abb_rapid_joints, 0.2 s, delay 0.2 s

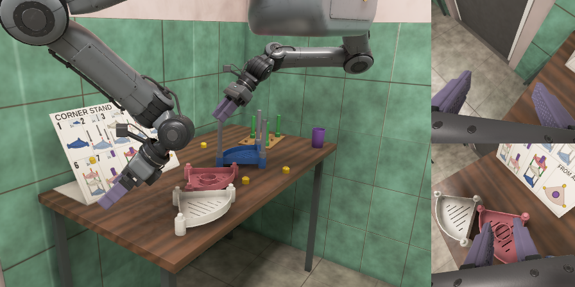R joints 0 49 -29 125 -48 -25 -139, 360 -114 961, 31 61 -72, 91 -40 5, 32. L joints 64 55 -135 124 -41 -91 8, 275 364 883, 56 45 -70, 62 -78 0, 94. Torso joints 623. Base. Camera -386 782 1245, 62 -72 -31, -76 -65 1
T_ROB_R: MoveAbsJ [-0.2,49.2,-29.0,124.6,-48.4,-25.1,-139.1], vmax, fine, tool0;
T_ROB_R: g_MoveTo 31.7;
T_ROB_L: MoveAbsJ [64.1,54.5,-134.7,124.2,-41.4,-90.9,7.8], vmax, fine, tool0;
T_ROB_L: g_MoveTo 94.0;
Set_torso [622.6];
Set_base [0.0,0.0,0.0];

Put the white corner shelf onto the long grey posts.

T_ROB_R: MoveAbsJ [13.8,38.1,-39.6,115.1,-61.3,-23.7,-144.7], vmax, fine, tool0;
T_ROB_L: MoveAbsJ [64.2,54.5,-134.7,124.3,-41.5,-90.8,7.9], vmax, fine, tool0;
Set_base [0.1,0.0,0.0];
